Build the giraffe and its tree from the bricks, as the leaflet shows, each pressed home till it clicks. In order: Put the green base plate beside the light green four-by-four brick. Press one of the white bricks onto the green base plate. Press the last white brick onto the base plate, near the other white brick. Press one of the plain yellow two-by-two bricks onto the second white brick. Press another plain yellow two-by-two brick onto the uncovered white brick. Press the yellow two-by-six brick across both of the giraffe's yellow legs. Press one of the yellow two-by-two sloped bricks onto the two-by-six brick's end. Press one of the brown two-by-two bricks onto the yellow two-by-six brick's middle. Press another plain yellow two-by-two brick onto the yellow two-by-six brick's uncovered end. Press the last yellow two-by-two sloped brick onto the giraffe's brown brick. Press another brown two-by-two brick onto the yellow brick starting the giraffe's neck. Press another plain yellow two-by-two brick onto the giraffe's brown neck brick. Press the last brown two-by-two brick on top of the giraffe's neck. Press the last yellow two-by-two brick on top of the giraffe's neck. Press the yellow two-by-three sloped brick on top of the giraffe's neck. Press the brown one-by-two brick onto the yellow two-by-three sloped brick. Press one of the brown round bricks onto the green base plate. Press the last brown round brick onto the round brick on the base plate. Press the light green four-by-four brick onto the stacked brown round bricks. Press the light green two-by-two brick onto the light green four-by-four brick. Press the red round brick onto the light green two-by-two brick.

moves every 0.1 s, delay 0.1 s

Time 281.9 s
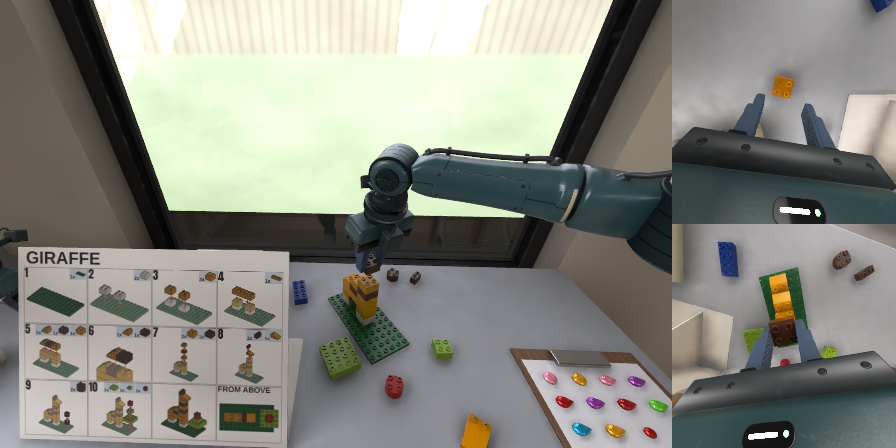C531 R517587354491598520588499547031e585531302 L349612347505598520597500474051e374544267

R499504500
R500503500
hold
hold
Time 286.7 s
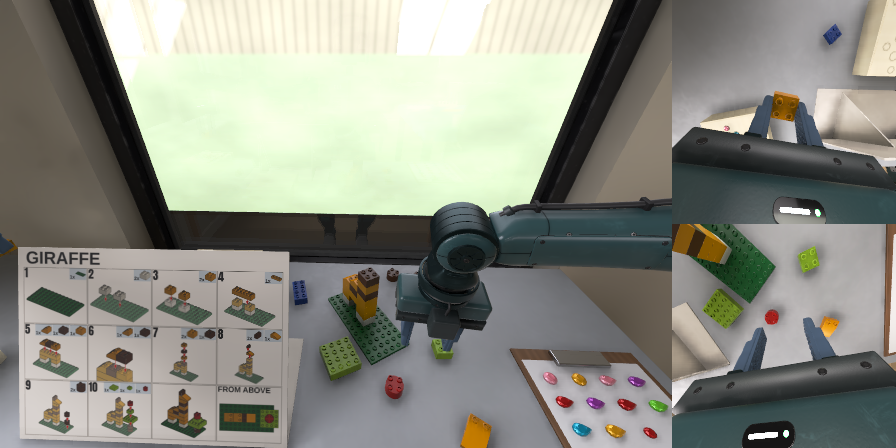C531 R536596317502599511599500485052e607531289 L350572350505598520597500477030e376532271

R545534461494529502500 L556478502500493500500
R540530470495524502500 L564495502500492500500e495499490
R531523478497518502500 L567504502500492499500e498499496
R517513488498510501500 L569509503500492499500e501499502
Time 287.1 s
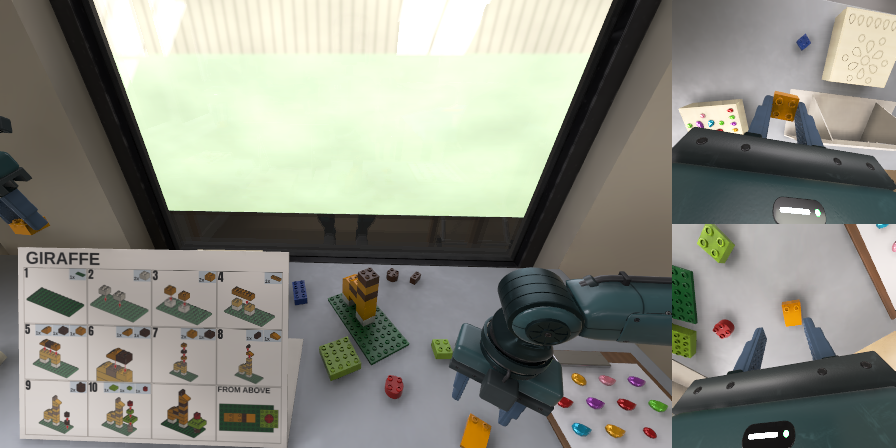C531 R555611299500600501583500444052e622539274 L374561351502598521599501488030e375530267

R506505496 L569510503500492499500e504498507
L569510503500492499500
L569510502499492499500
L569509502500492499500
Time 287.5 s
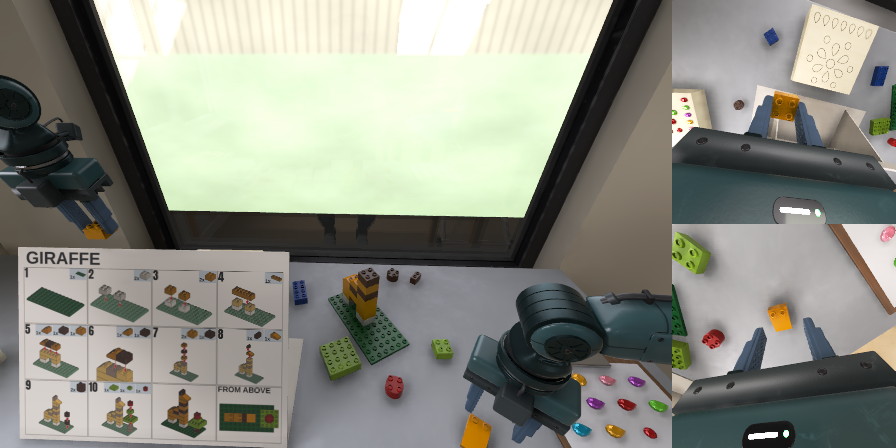C531 R558613297500600500580500439052e626541269 L403564351499598521600501500030e376528270

L569508502500492499500e519490526
L568508502500492499500e523488528
L568508502500491499500e527489530
L568509502500491499500e532490532
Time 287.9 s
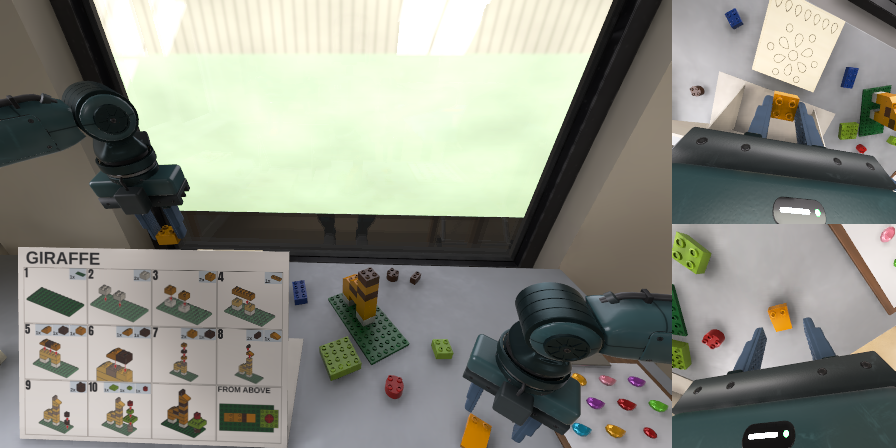C531 R558613297500600500580500440052e626541269 L431568352497598521599501511030e384524281

L568508502500492499500e537490533
L568508502500492499500e542491532
L567508502500492499500e546494531
L568508502500492500500e551495529
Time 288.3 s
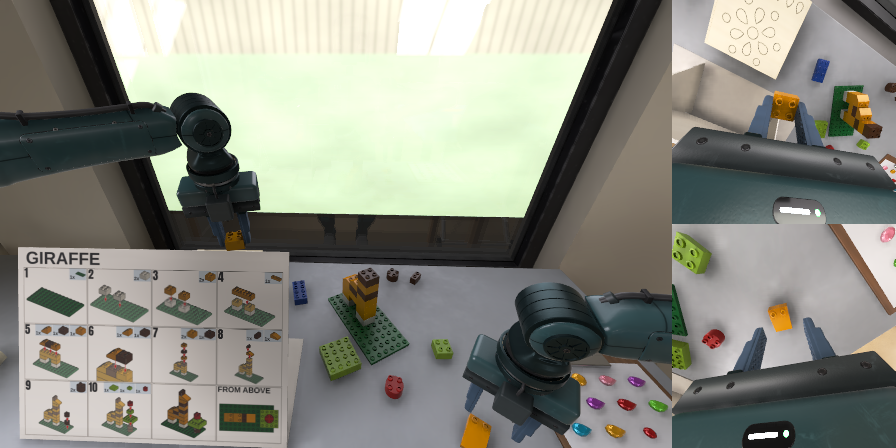C531 R558613297500600500580500440052e626541269 L460571352495598520597500524030e400520294

L568507502500492500500e555496526
L568508502500492499500e558498522
L567508502500492499500e559501517
L567509501500492499500e564504514
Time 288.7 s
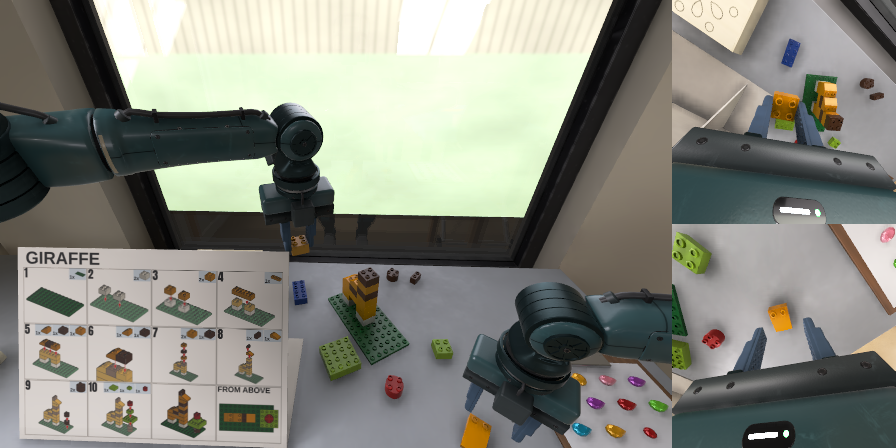C531 R558613297500600500580500440052e626541269 L488574353493598519594500535030e423518305

L566510501501492500500
L555513502501493500500
L542517501501495500500
L522512501500497499500
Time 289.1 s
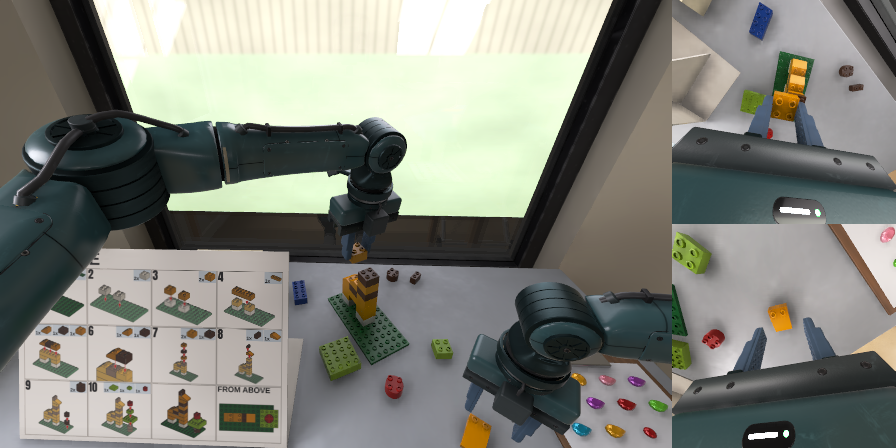C531 R557613297500600500580500440052e625541269 L513580353490598518589501545030e449522309

L508505501500499499500
L500499501
hold
hold
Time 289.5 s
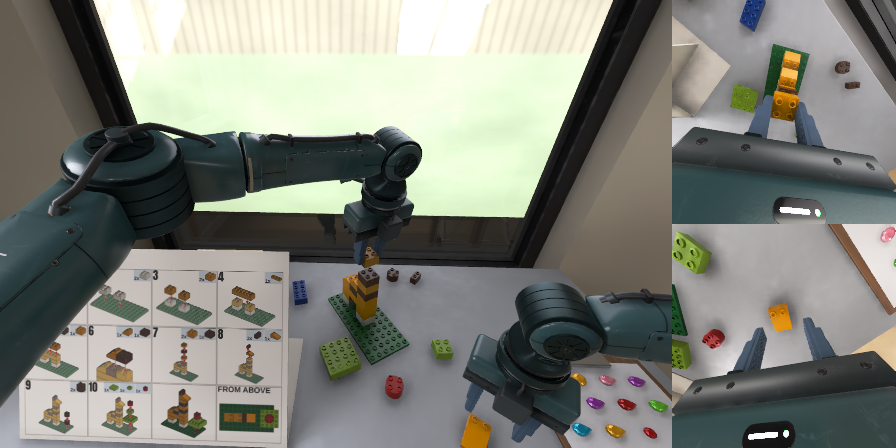C531 R558613297500600500580500440052e626541269 L517582353491598518588500547030e455524309

hold
L503506502
L505512503500501500500
L504514502
L501512501
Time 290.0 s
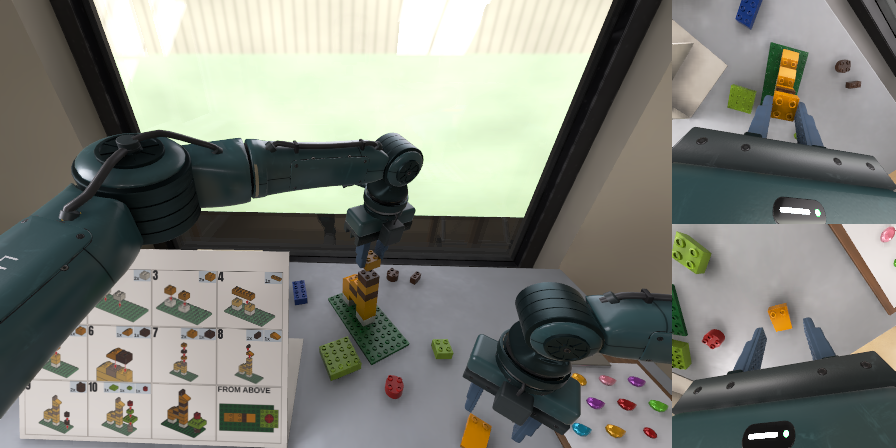C531 R558613297500600500580500440052e626541269 L518585354491598518589500546030e456526310

L500510500
L500508500
L500506500
L500506500
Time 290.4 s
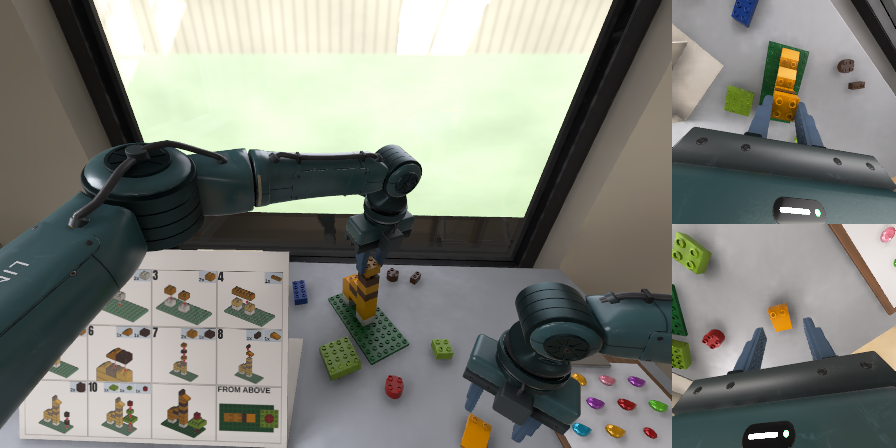C531 R558613297500600500580500440052e626541269 L518588354491598518589500546030e456528310

L500508500e501500500
L500511500
L500515500
L500517500
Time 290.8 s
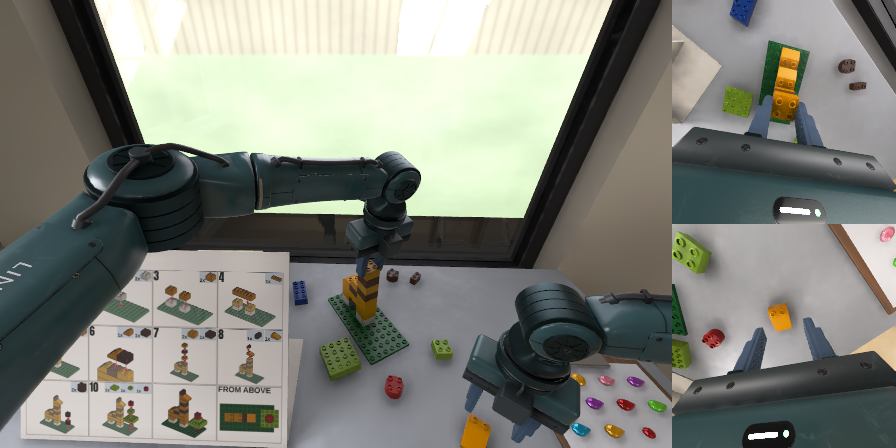C531 R558613297500600500580500440052e626541269 L518591355491598519589499546030e456528310

hold
L500515500
L500508500
L500502500
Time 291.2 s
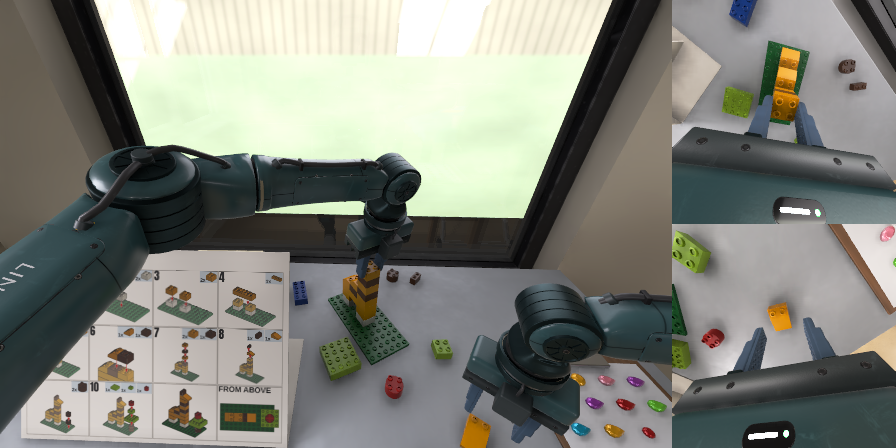C531 R558613297500600500580500440052e626541269 L519591355491598519589499546030e457529311

L500501500
L500500500
hold
hold
R498516502500499500500
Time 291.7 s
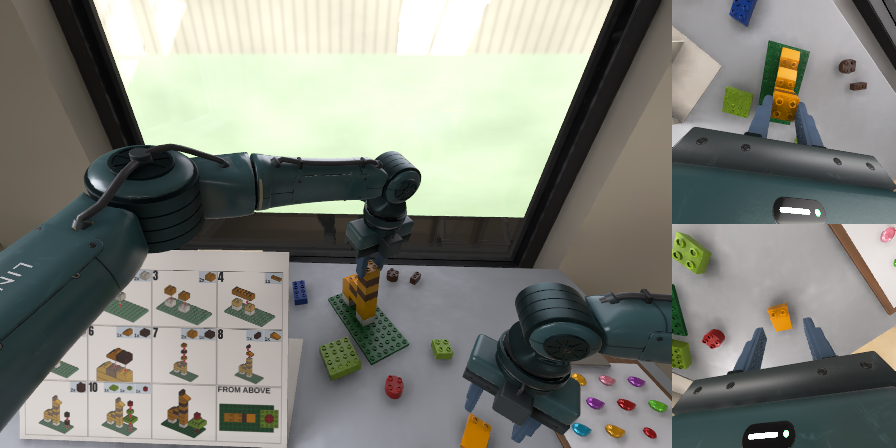C531 R558613297500600500580500440052e626541269 L518591354491598519589500546030e456529310

R495531503
R496535502500499500500e492512512
R498529501500499500500
R500517501
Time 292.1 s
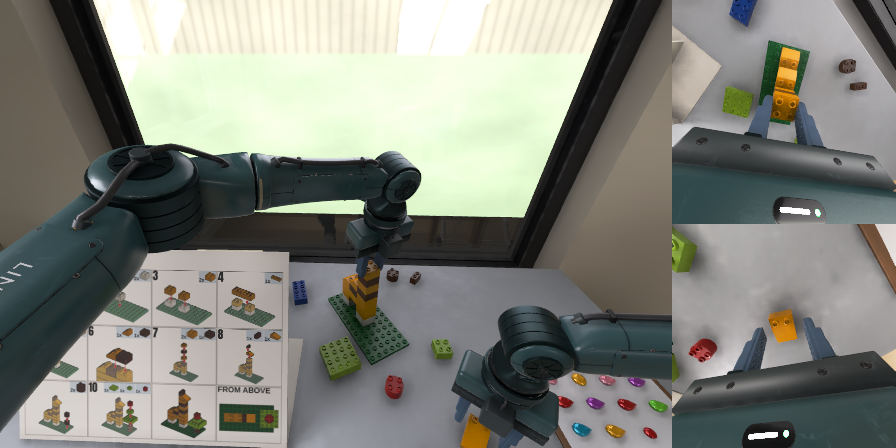C531 R556624298500600500581500441052e623544272 L518590354491598519589500546030e456529310

hold
hold
hold
R500500500
R500500500500500500460 L500500500500500500521
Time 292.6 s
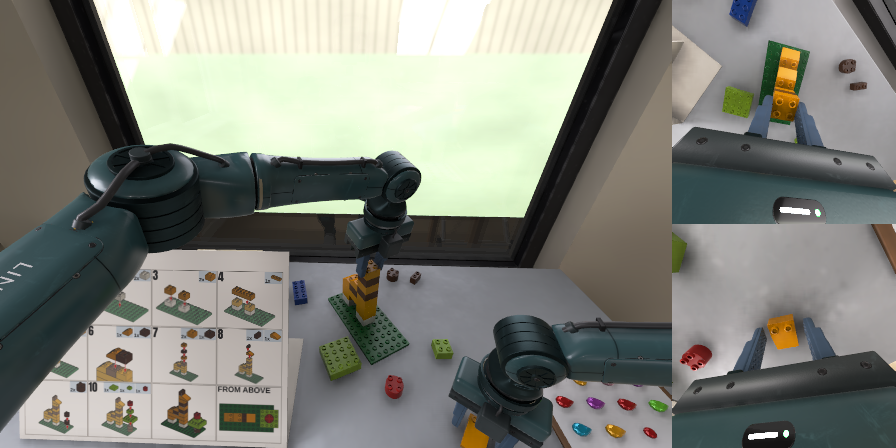C531 R556627298500600500581500441052e623546273 L518590354491598519589500546030e456529310

R500500500500500500460
R500500500500500500460
R500500500500500500460
hold
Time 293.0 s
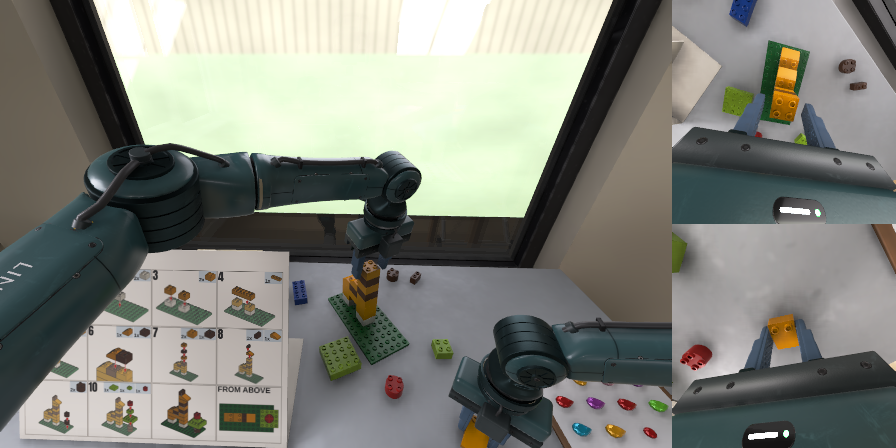C531 R556627298500600500581500441032e623546273 L518590354491598519589500546051e456529310

hold
R500498500 L500498500
R500485500 L500486500
R499469501 L500469500
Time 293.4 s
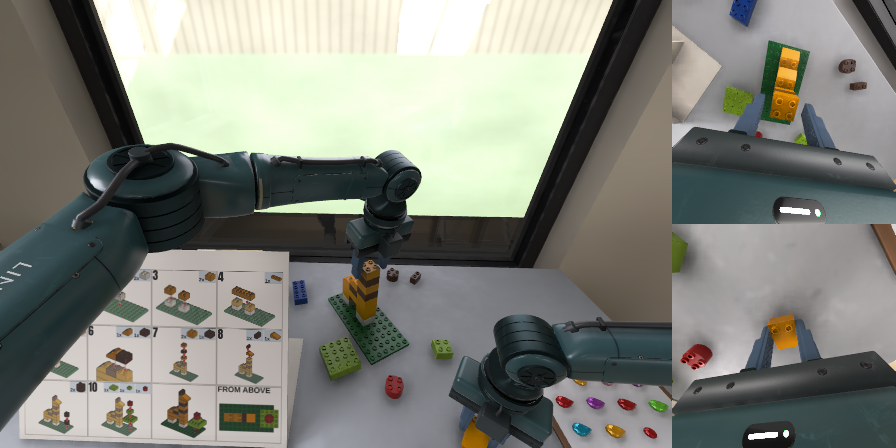C531 R556626298500600500581500441030e623546273 L518590354491598519589500546051e456529310

R496454505500497500500 L499452499500501500500e501476494
R492448511500492500500 L496443499500503500500e499471492
R483449524500485500500 L487440498500506500500e488470492
R475455537500479500500 L473444496500510500500e473472493
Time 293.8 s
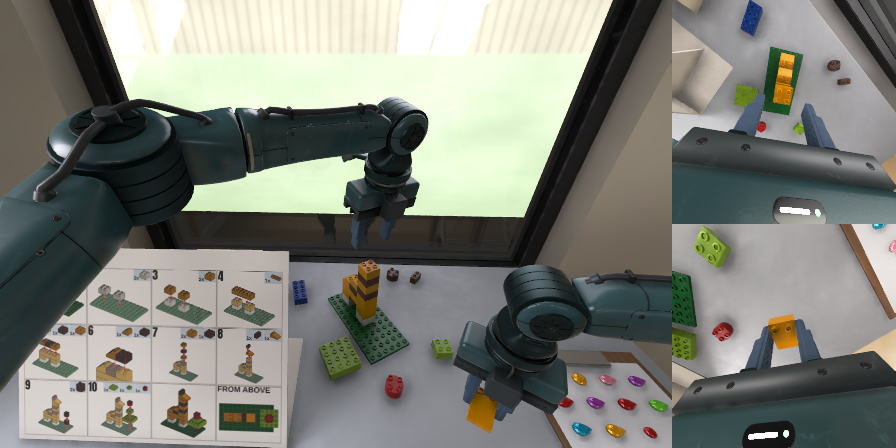C531 R554607301500600501585500447030e623539272 L517569354491598519590500543051e456520308

R469464546499476499500 L456459493500514500500e451479494
R466470550500475500500 L443475489500517500500e435488494
R466474551500474500500 L436489488500519500500e429497491
R466474552500473500500 L434494487500519500500e429502485
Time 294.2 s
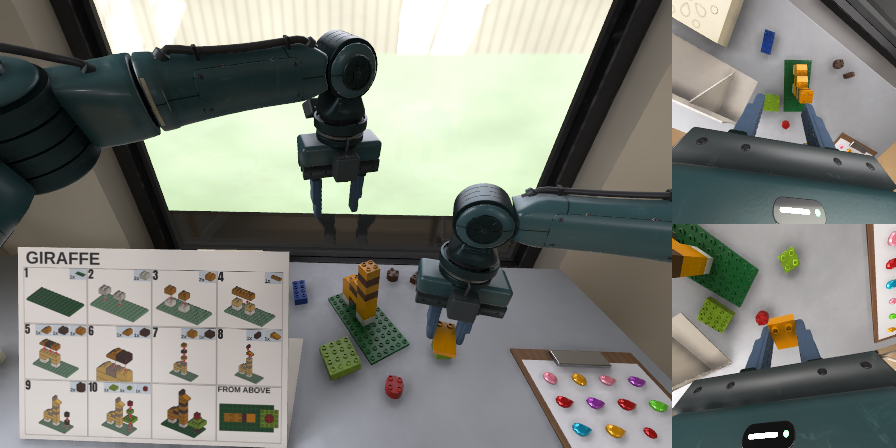C531 R541592321500600500598500480030e611531286 L498554350496598521597499523051e438511305

R466475551501474500500 L434498487499519501500e434508481
R467474551501474500500 L434498487499519501500e437511476
R467475551501474500500 L434498487500519501500e441513472
R468477550501475500500 L433498487500519501500e445515468
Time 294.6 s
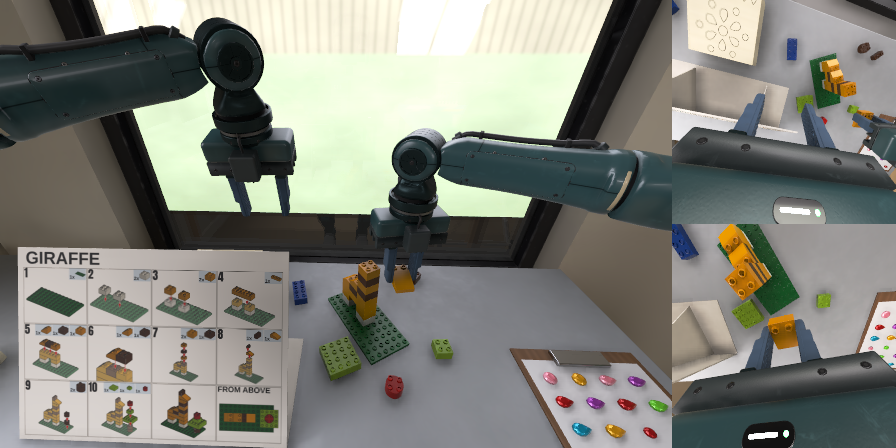C531 R526581342500600499598500518030e592527298 L470552345501598521600500495051e409513297

R474487541501479499500 L434497487500519500500e451516465
R481496532501483499500 L433497487499519500500
R490502518501490500500 L433497487499519501500
R497502507 L434497487500519501500
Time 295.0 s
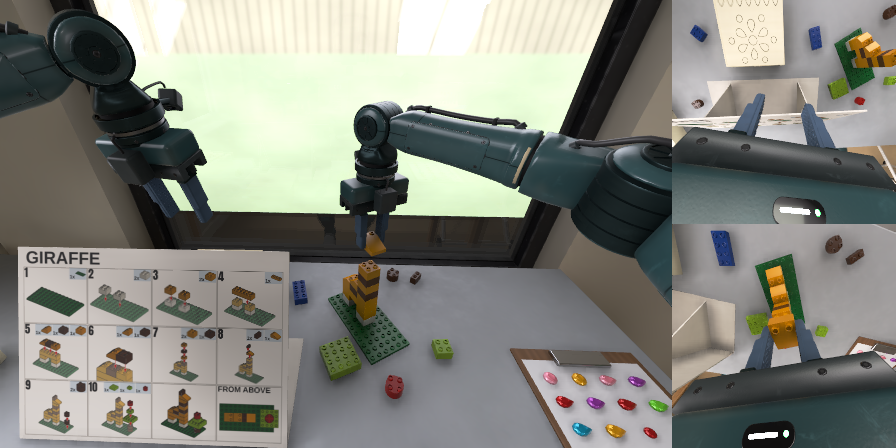C531 R516576358500600499589500545030e571527305 L442551340507598520595499468051e387520283

L435497487500519501500
L434497486500519501500
L434497487500519501500e482512467
L433497487500519501500
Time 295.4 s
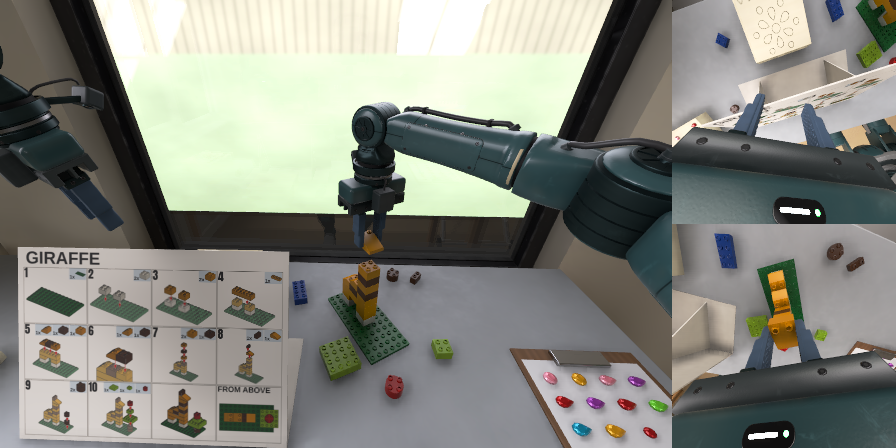C531 R516577358500600500589500546030e569527305 L415549335512598517582500443051e375528268

L435497487500519501500
L434497486500519501500
L434499486500519501500
L436505487500519501500
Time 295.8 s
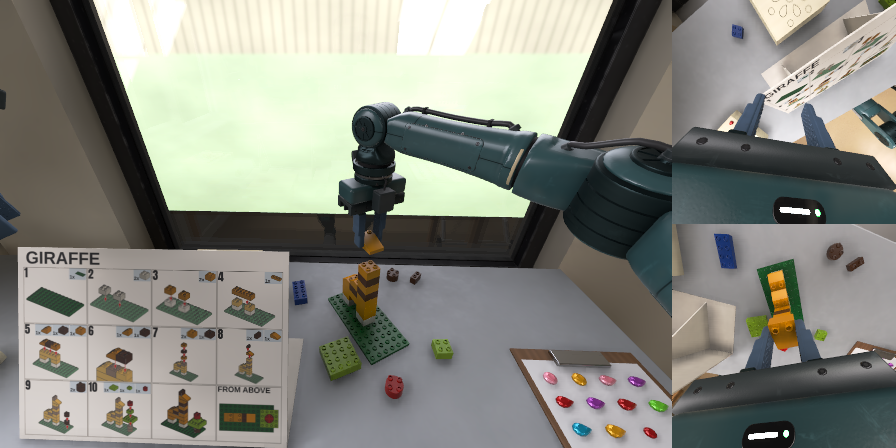C531 R516577358500600500589500546030e569527305 L387548329517598513564500423051e371533258

L444522489500518501500
L457541491500515501500
L474557495500510501500
L488565498500506501500
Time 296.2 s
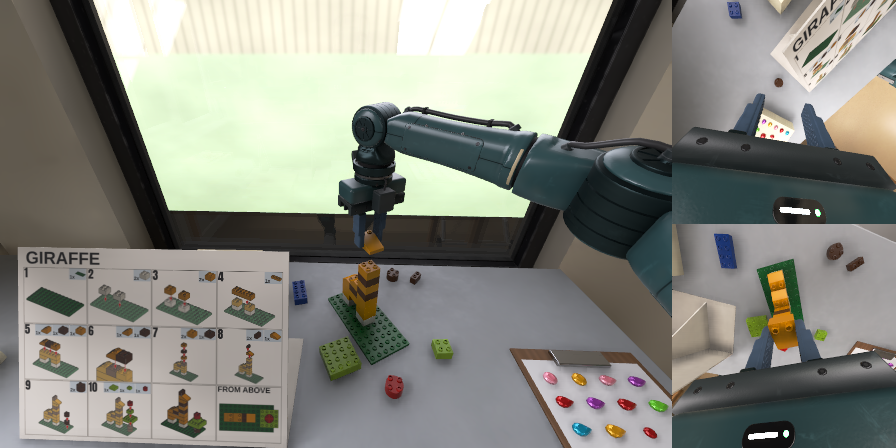C531 R516577358500600500589500546030e569527305 L366560325519598509544500410051e369536253

L498567500500504501500
L500567500500503501500
L500568500500503500500
L500566500500502500500
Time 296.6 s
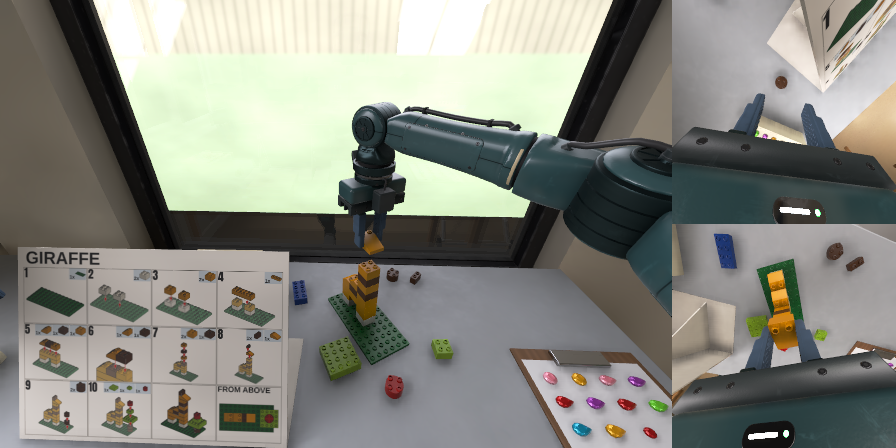C531 R516577358500600500589500546030e569527305 L364588325519598508539500408051e367542247

L500558500500502500500
L500547500501502501500
L500527500
hold
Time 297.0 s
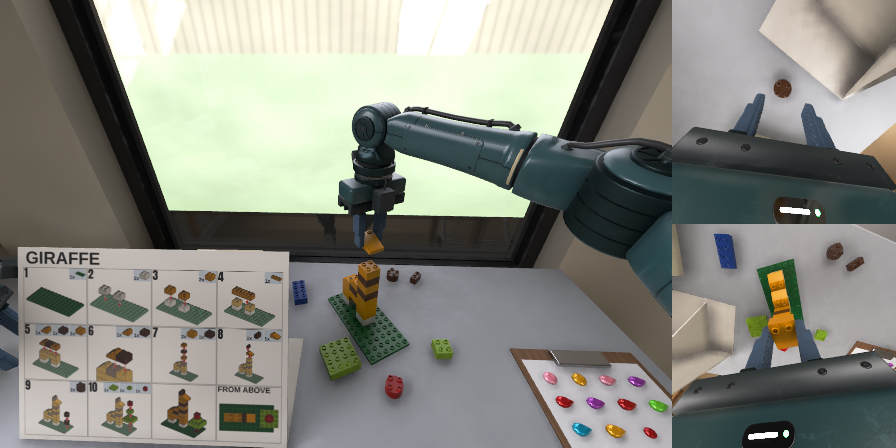C531 R516577358500600500589500546030e569527305 L364611324519598507536500407051e367544247

L500500500500500500500
hold
R500501499
R502507491
R504513484
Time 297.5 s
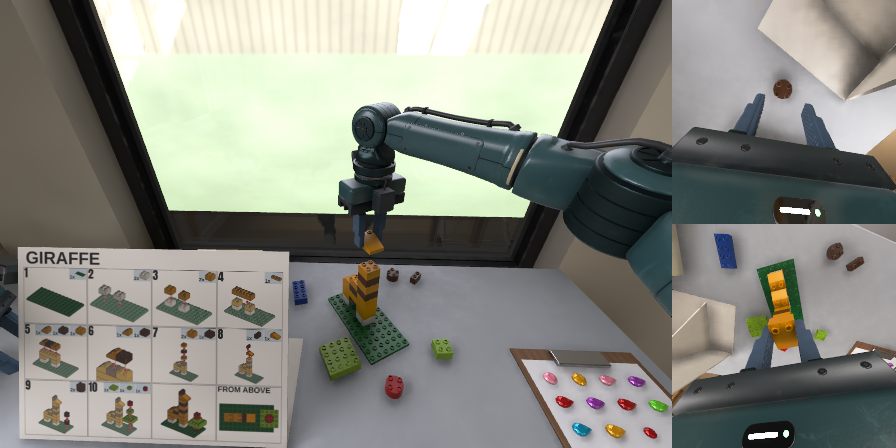C531 R516577358500600500589500546030e570527305 L364612324519598507536500407051e367544247

R503516487
R501515494
R500513499 L500500500
R500509500
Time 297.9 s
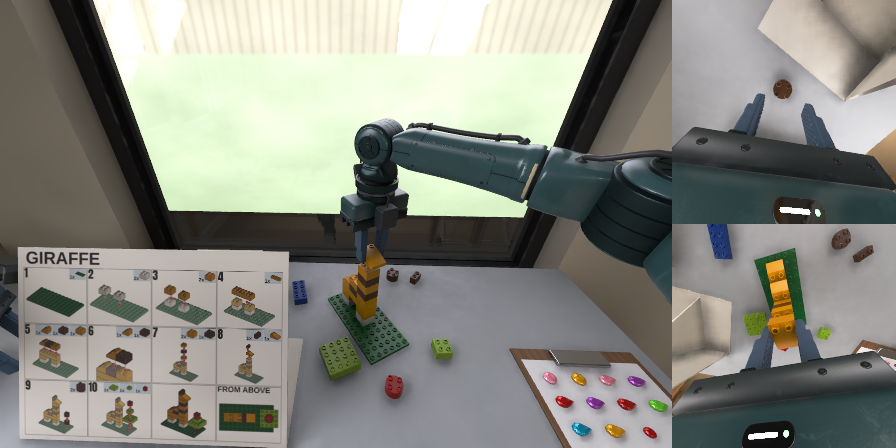C531 R517583353500600500589500546030e575530305 L364612325519598508536500407051e367544247

R500506500
R500506500
R500509501
R500511500
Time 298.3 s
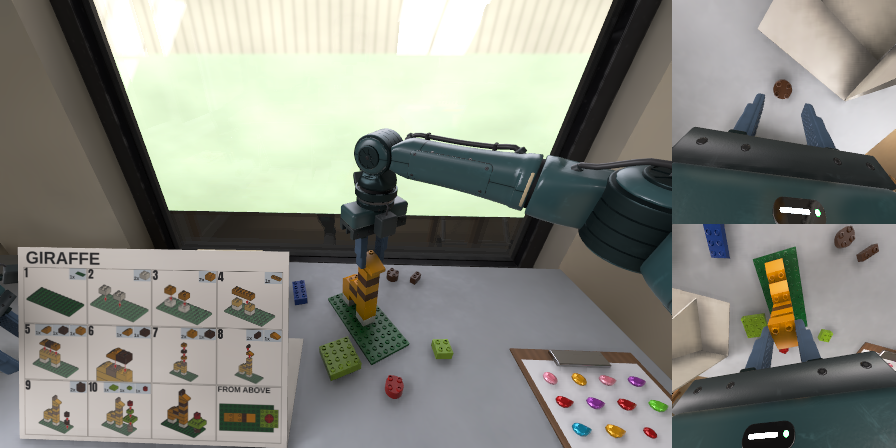C531 R517586353500600500589500546030e575532305 L364612324519598507536500407051e367544247

R500515500500499500500
R500519500
hold
hold
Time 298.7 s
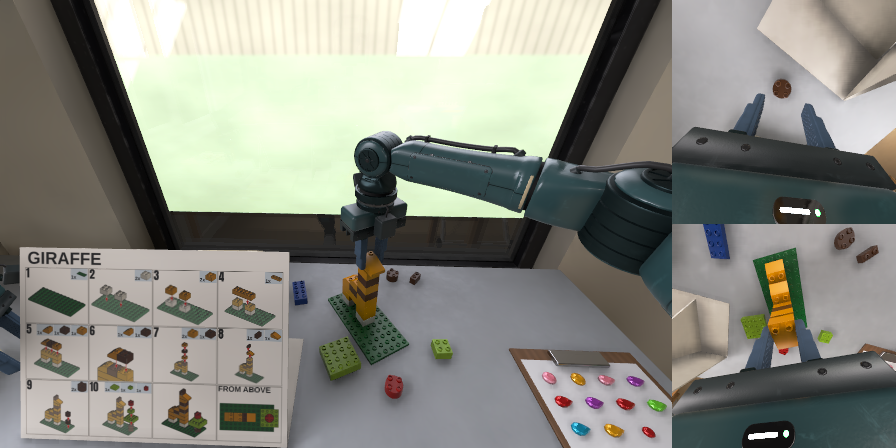C531 R517586354499600501588500547030e575532306 L364612325519598508536500407051e367544248

R500512500
R500506500
R500505500
R500504500
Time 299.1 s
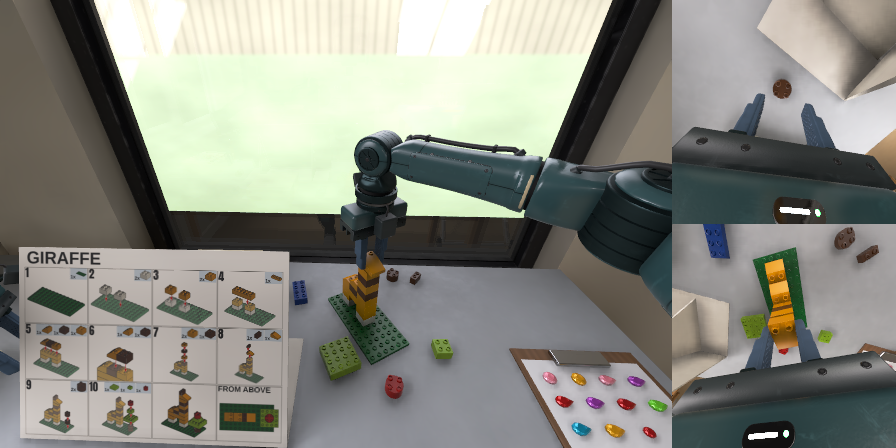C531 R517586354500600501588500547030e575532305 L364612325519598508536500407051e367544247

hold
hold
R500499500
R500495500e501494498
hold
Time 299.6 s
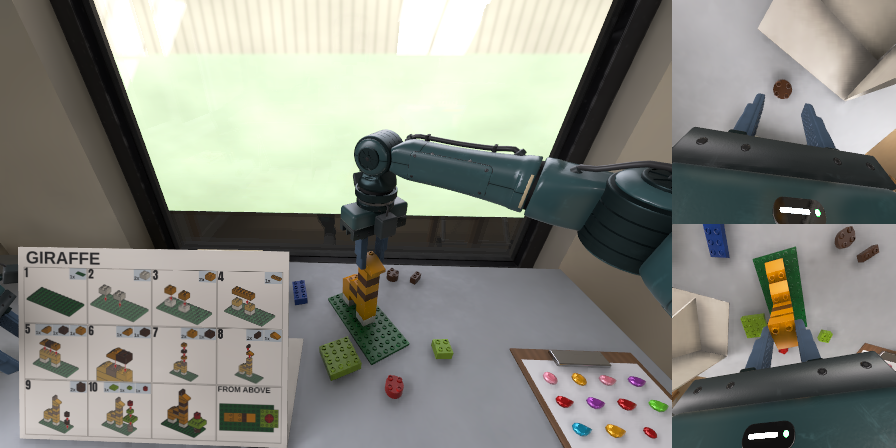C531 R517586353500600500588500547030e575532305 L364612324519598507536500407051e367544247

R500499500
R500504501
R500506501
R500509500
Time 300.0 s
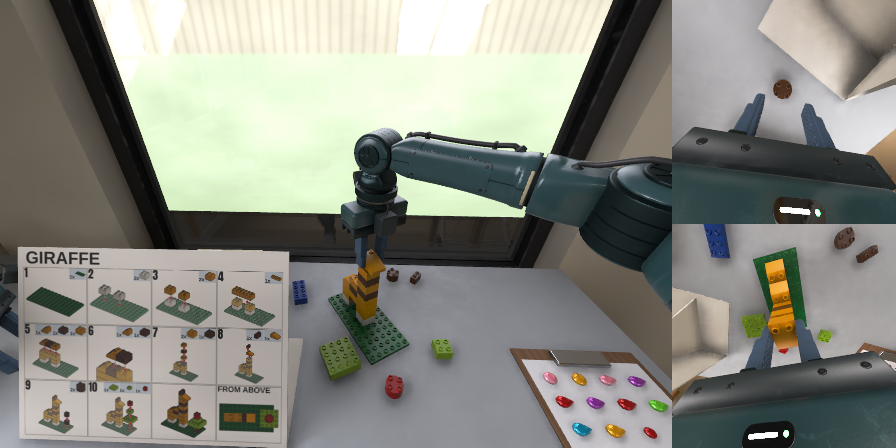C531 R517586354500600500588500547030e575531305 L364612324519598507536500407051e367544247

R501511499
R501515499
R500516500
hold
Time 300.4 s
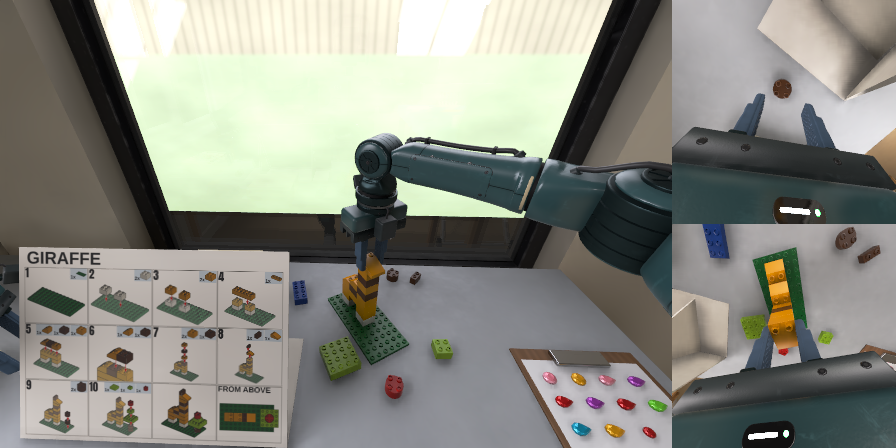C531 R517587354499600501588500547030e575532305 L364612325519598508536500407051e367544248

R501515500
R501509500
R501502500
R500501500
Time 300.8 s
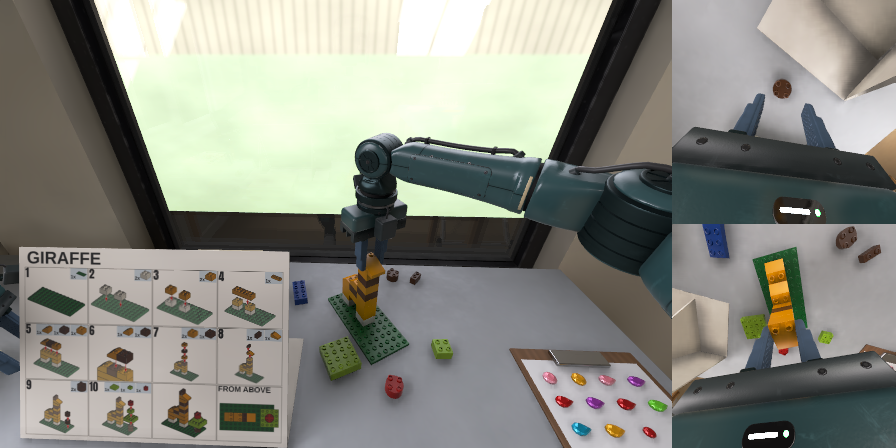C531 R517587354499600500588500547030e575532305 L364612325519598508536500407051e367544247

hold
hold
hold
R500501500500500500521
hold
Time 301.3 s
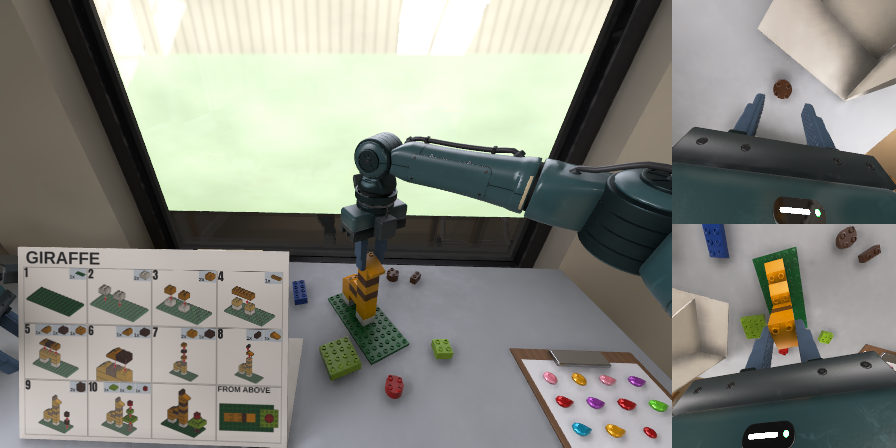C531 R517587353499600500588500547030e575532305 L364612324519598508536500407051e367544247

hold
hold
hold
hold
